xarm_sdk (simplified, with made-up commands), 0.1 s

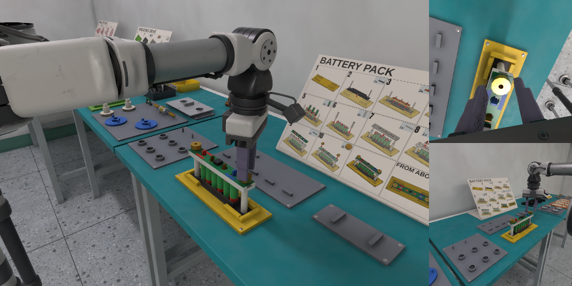R 563 -349 110, -1 0 -100, -86 -52 1, 35. Base. Camera 230 -702 409, 53 72 -45, 80 -59 -1
arm.set_servo_cartesian([562.6, -348.7, 110.5, 179.6, 0.0, -58.9])
arm.set_gripper_position(273)
base.move(0.0, 0.0, 0.0)

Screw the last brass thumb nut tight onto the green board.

arm.set_servo_cartesian([568.3, -344.6, 149.5, 179.6, 0.0, -58.9])
arm.set_gripper_position(466)
base.move(-0.1, 0.2, 0.0)
